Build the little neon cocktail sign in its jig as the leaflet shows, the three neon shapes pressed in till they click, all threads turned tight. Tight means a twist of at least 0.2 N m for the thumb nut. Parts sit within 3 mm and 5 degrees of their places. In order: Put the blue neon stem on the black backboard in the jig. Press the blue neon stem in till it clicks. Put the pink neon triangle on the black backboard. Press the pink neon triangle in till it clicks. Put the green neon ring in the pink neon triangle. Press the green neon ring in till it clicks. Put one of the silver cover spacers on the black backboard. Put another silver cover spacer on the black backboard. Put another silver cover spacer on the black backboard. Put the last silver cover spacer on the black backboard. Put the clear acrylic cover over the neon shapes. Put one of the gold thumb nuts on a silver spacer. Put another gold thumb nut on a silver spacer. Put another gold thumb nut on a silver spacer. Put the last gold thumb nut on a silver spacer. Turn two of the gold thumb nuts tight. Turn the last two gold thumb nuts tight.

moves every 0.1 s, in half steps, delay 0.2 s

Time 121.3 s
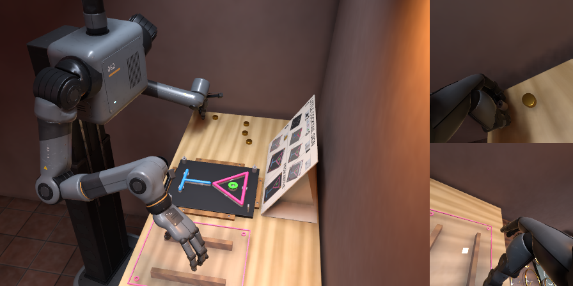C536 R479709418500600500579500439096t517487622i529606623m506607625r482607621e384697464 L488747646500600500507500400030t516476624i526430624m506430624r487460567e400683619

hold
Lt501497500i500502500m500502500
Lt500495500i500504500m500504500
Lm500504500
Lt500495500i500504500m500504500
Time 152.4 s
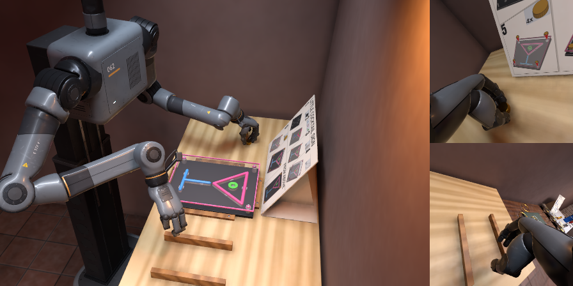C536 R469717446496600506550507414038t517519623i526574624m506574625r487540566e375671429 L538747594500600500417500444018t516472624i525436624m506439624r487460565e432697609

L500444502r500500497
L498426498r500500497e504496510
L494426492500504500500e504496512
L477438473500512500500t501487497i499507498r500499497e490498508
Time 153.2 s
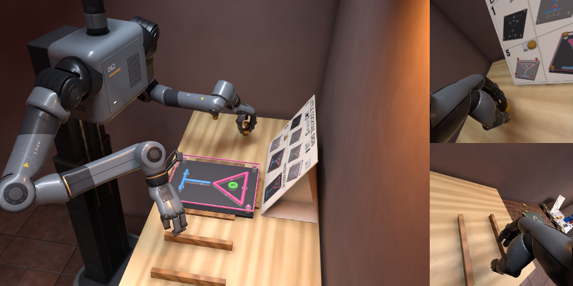C536 R469717446496600506550507414038t517519623i526574624m506574625r487540566e375672429 L532728586501600500412500453017t517472624i525436624m506439624r487459558e430696612

L429502415500536500500
L429504415498534502500r500499499
L429504415498534502500e477488515
L429502413498536500500
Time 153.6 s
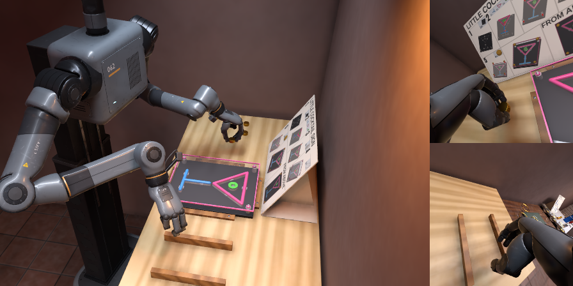C536 R469717446496600506550507414038t517519623i526574624m506574625r487540566e375671429 L517728568501600501402501478017t517472624i525436624m506439624r487458557e420693614

L429504415500536500500
L429504415498536500500
L429504415498536502500
L429502415500536502500
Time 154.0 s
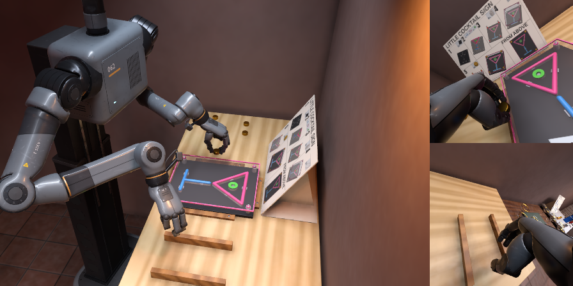C536 R469717446496600506550507414038t517519623i526574624m506574625r487540566e375672429 L501729550501600501400501504017t517472624i525436624m506439624r486458556e416691616

L431502415500534500500e510506494
L431502415498534500500
L431502415498536502500
L429502413498536502500
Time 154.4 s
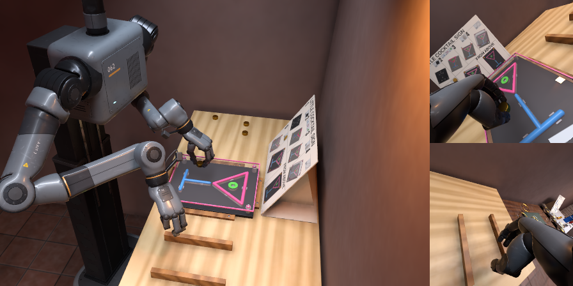C536 R469717446496600506550507414038t517519623i526574624m506574625r487540566e375671429 L486730531501600501405501530017t517472624i525436624m506439624r486458556e415692615

L431502415498534502500
L433504419500532500500
L439504426500530500500
L456512446498522502500e517510479
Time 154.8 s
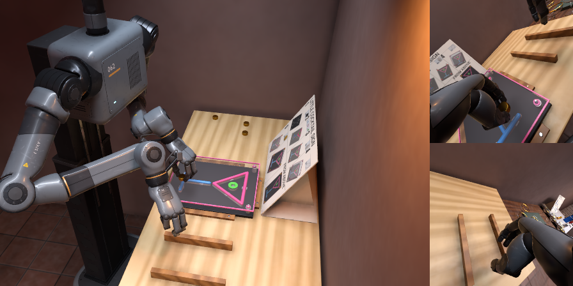C536 R469717446496600506550507414038t517519623i526574624m506574625r487540566e375671429 L469730511501600501417500556017t517472624i525436624m506439624r486458556e418695608

L471520465498514502500
L487516484498508500500
hold
hold
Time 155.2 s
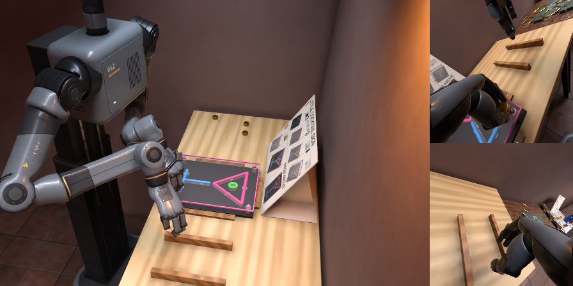C536 R469718446496600506550507414038t517519623i526574624m506574625r487540566e375671429 L461733502500600500424500565017t517472624i525436624m506439624r486458556e421696604

hold
hold
L498508500
L498516502
L498520502
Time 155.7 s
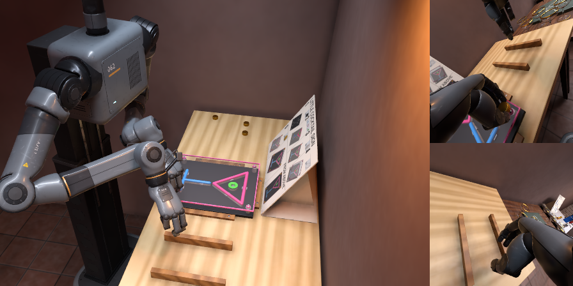C536 R469717446496600506550507414038t517519623i526574624m506574625r487540566e375671429 L462734502500600500425500566017t517472624i525436624m506439624r486458556e421696605

L500520502
L500512500
hold
hold
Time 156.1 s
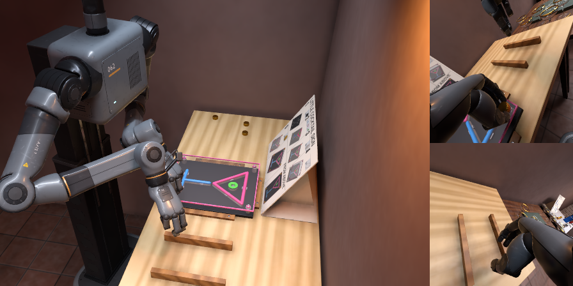C536 R469717446496600506550507414038t517519623i526574624m506574625r487540566e375671429 L461737502500600500425501566017t517471624i525436624m506439624r486458556e421696605

hold
Lt500490498i500506499m500504499
Lt500497499i500502499m500501499
Lt500501500i500499500m500499500
Lt500501500m500499500
Lt500502500i500498500m500498500
Lt500502500i500498500m500497500
Lt500505500i501494500m500492500r500501502
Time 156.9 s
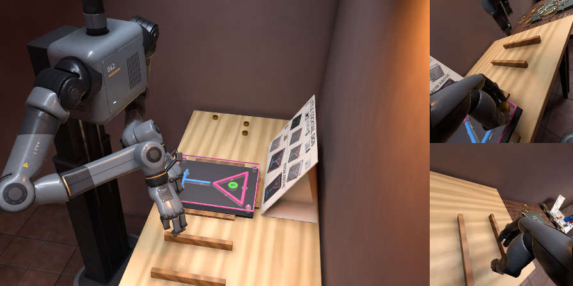C536 R469718446496600506550507414038t517519623i526574624m506574625r487540566e375671429 L461738502500600500425501566020t517473624i525435625m506438624r486458556e421696605

L500498500t500507500i501491500m500489500r500501505
Lt500505500i501494500r500501505
Lr500501506
Lr500501505
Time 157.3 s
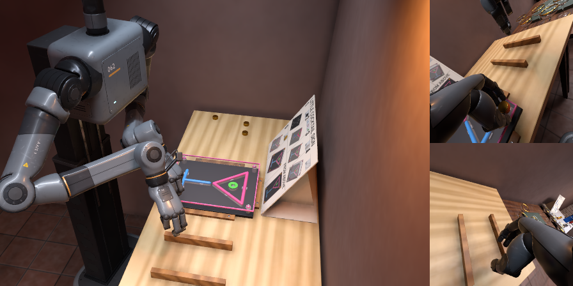C536 R469717446496600506550507414038t517519623i526574624m506574625r487540566e375671429 L461738502500600500425500566031t517478624i526429625m506431624r487458558e421696605

Lr500501504
Lr500500503
L498500498
L494500498r500500501
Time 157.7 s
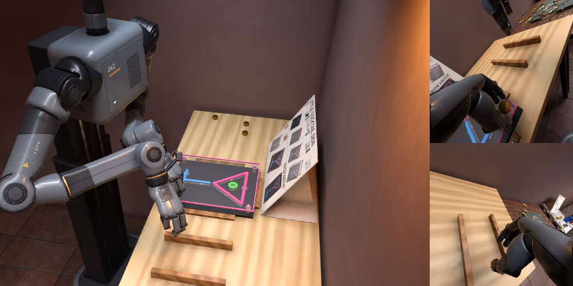C536 R469717446496600506551507414038t517519623i526574624m506574625r487540566e375671429 L461738502500600500425500566038t516480624i526426625m506426624r487460565e421696605

hold
hold
hold
R493494486494494496500 L504470506500498500500
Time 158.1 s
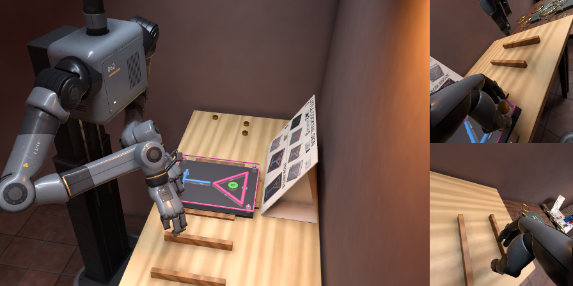C536 R469717446496600506550507414038t517519623i526574624m506574625r487540566e375671429 L460738502500600500425500566038t516481624i526426625m506426624r487460567e421696605

R489490474488488492500 L511444516500494500500
R491492480492490492500 L528448541500486500500
R496496494 L547470568502476500500
L557488584500472500500
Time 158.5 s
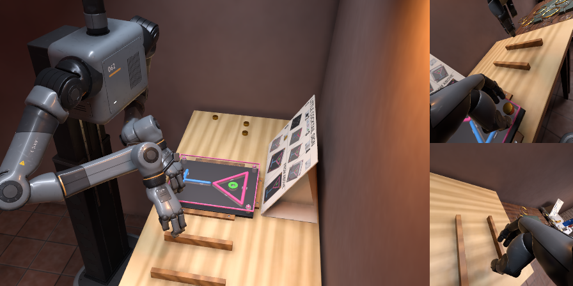C536 R468716443499600501554502416038t517519623i526574624m506574625r487540566e371668428 L462732504500600500423501564038t516481624i526426625m506426624r487460567e420696605

L561500588500470502500e488480547
L562506590502470500500e490480542
L559506588502470500500e487480537
L559506588502468500500e485480533
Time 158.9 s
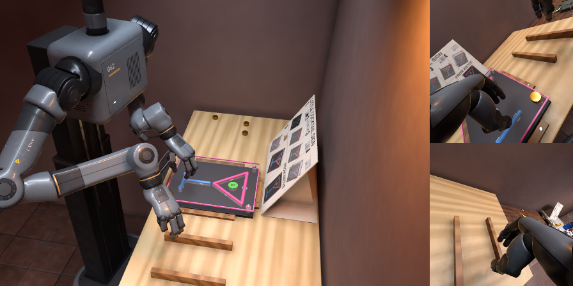C536 R468716443500600500556500417038t517519623i526574624m506574625r487540566e370667428 L473728520500600499412500548038t517481624i526426625m506426624r487460567e417692614

L559506588500468498500
L561506588500470498500
L562504590502470500500
L561504588502470500500
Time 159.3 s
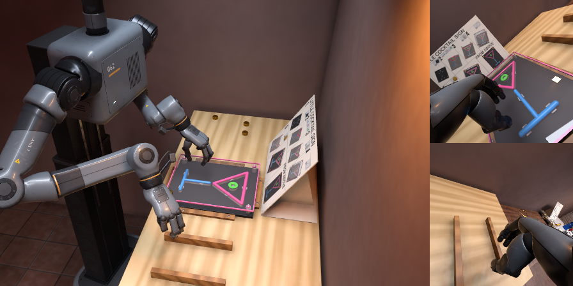C536 R468716442500600501556500417038t517519623i526574624m506574625r487540566e370667428 L487729541500600499403500524038t517481624i526426625m506426624r487460567e413687622

L559506588502470500500
L559506586502470500500e504498508
L561504586502468500500e508502506
L561504588502468498500e512504500
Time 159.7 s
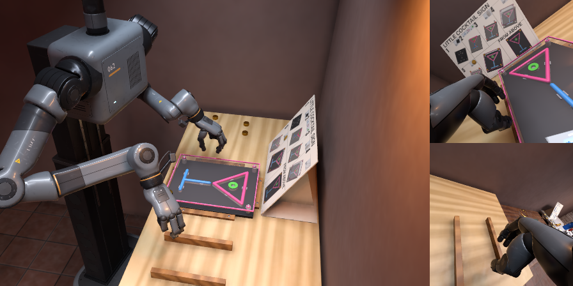C536 R468716443500600501556500417038t517519623i526574624m506574625r487540566e370667428 L501730560499600500400499502038t517481624i526426625m506426624r487460567e412685624

L561504588502470498500
L561506588502470500500
L561504586500470500500
L561504586500470500500
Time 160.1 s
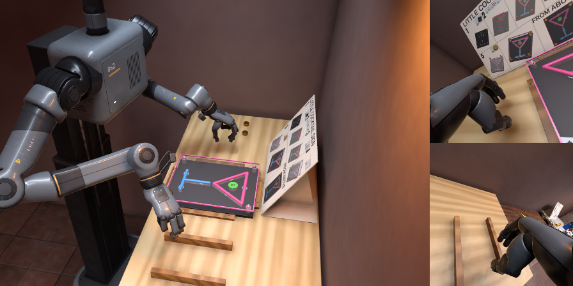C536 R468716443500600501556500417038t517519623i526574624m506574625r487540566e370667428 L512731577500600500402500482038t517481624i526426625m506426624r487460567e414686624

L561504586502470498500e538512499
L559504584502470498500e542510500
L555504580502472500500e542510498
L545504564502476500500e536508497
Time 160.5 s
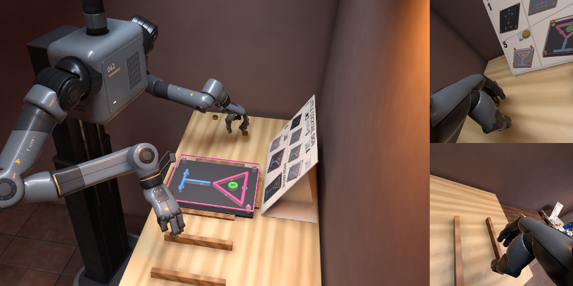C536 R468716443500600501556500417038t517519623i526574624m506574625r487540566e370667428 L526732595500600499408499461038t517481624i526426625m506426624r487460567e421689623

L532502547502482500500
L517500523
hold
L500500500
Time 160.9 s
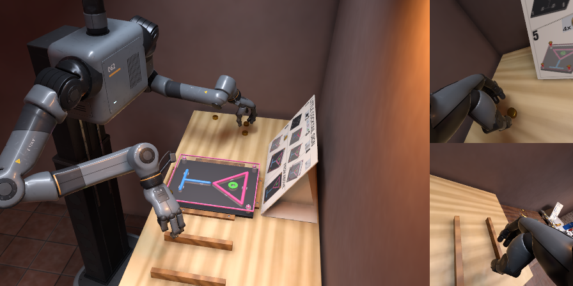C536 R468716443500600500556500417038t517519623i526574624m506574625r487540566e370667428 L536733610499600500417499445038t517481624i526426625m506426624r487460567e428691623

hold
hold
L494524498
L490548498
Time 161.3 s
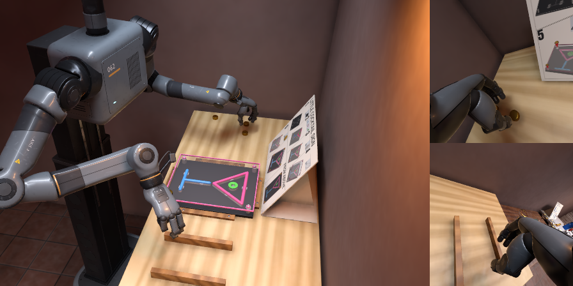C536 R468716443500600500556500417038t517519623i526574624m506574625r487540566e370667428 L537733610500600500417500444038t517481624i526426625m506426624r487460567e429691623

L490558498
L496552498
L500542500
L500530500
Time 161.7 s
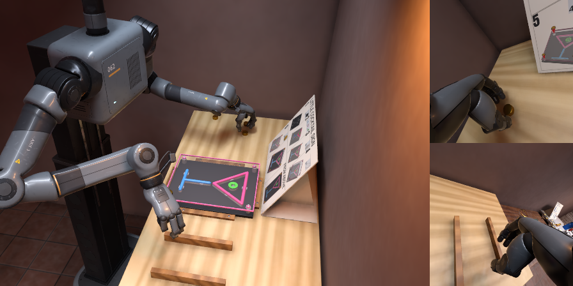C536 R468716443500600501556500417038t517519623i526574624m506574625r487540566e370667428 L535744610500600500417500444038t517481624i526426625m506426624r487460567e427691621

L500514500
hold
hold
hold
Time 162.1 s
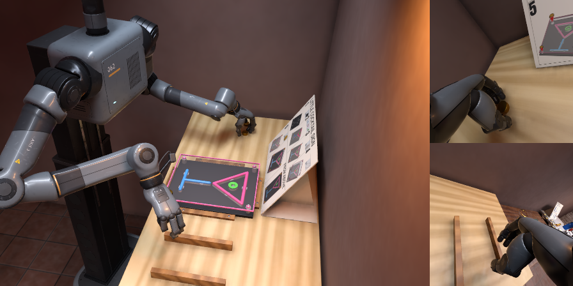C536 R468716443500600501556500417038t517519623i526574624m506574625r487540566e370667428 L535747610500600500417500444038t517480624i526426624m506426624r487460567e427692620

Lt500497499i500502500m500502500
Lt500495499i500504500m500504500
Lt500495500
Li500505500m500504500
Lt500497501m500504501
Lt500496500i500505500m500504500
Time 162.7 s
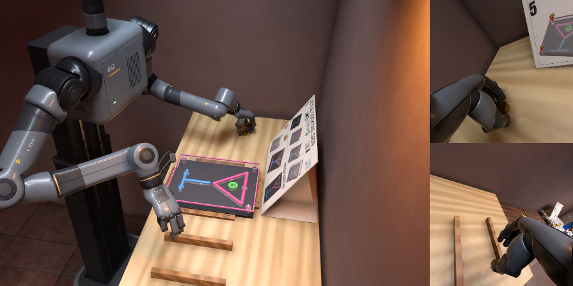C536 R468716443500600501556500417038t517519623i526574624m506574625r487540566e370667428 L535747610500600500417501444031t517476623i526427625m506430624r487460567e427692620

Lt500496500i500505500m500505500
Lt500495500i500505500m500505500
Li499505500m500505500
Lt500499500i499506500m500501500
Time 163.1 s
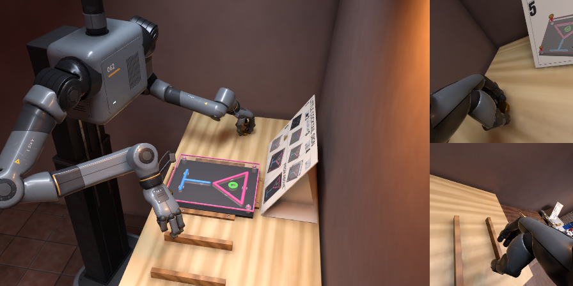C536 R468716442500600501556500417038t517519623i526574624m506574625r487540566e370667428 L535747610500600500417500444022t516473624i525433625m506435625r487460567e427692620

Lt501497499i500501499m500501499
Lt501492498i500503499m500503499r500500499
L498506500t501487496i500505498m500506498r500500497
Lt502485496i499507498m500507498
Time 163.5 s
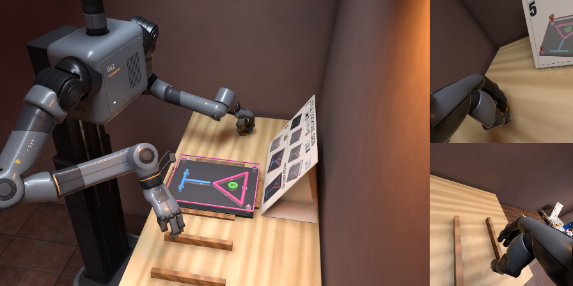C536 R468716442500600501556500417038t517519623i526574624m506574625r487540566e370667428 L535747610500600500417500444021t516473624i525435625m506436625r487460567e427692620

L500500500r500500497
L500474500t501487497r500500497
L500444500r500500497e501492514
L500426498e503490516
